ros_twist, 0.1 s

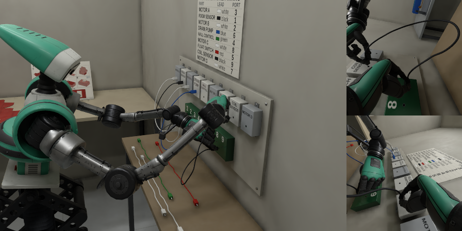R 657 -271 1124, 71 35 -61, 1 86 50, 2, tips 13 35 124, 16 59 125, 7 45 63, -10 43 56, -22 42 51. L 657 -198 974, 70 -22 -68, 0 95 -31, 4, tips 18 -33 124, 16 -58 125, 7 -45 63, -10 -43 56, -22 -42 50. Base. Camera 143 -1232 1522, 30 89 -34, 95 -32 1

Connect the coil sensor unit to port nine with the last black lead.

right_twist: {linear: {x: 0.017, y: 0.001, z: -0.001}, angular: {x: -0.03, y: -0.08, z: -0.26}}
right_gripper: {position: 0.000}
right_thumb: {thumb_x: 0.000, thumb_y: 0.000, thumb_z: 0.000}
right_index: {index_x: 0.000, index_y: 0.000, index_z: 0.000}
right_middle: {middle_x: 0.000, middle_y: 0.000, middle_z: 0.000}
right_ring: {ring_x: 0.000, ring_y: 0.000, ring_z: 0.000}
right_little: {little_x: 0.000, little_y: 0.000, little_z: 0.000}
left_twist: {linear: {x: 0.026, y: -0.001, z: 0.012}, angular: {x: -0.03, y: -0.36, z: -0.26}}
left_gripper: {position: 0.000}
left_thumb: {thumb_x: 0.000, thumb_y: 0.000, thumb_z: 0.000}
left_index: {index_x: 0.000, index_y: 0.000, index_z: 0.000}
left_middle: {middle_x: 0.000, middle_y: 0.000, middle_z: 0.000}
left_ring: {ring_x: 0.000, ring_y: 0.000, ring_z: 0.000}
left_little: {little_x: 0.000, little_y: 0.000, little_z: 0.000}
cmd_vel: {linear: {x: 0.000, y: 0.000}, angular: {z: 0.00}}
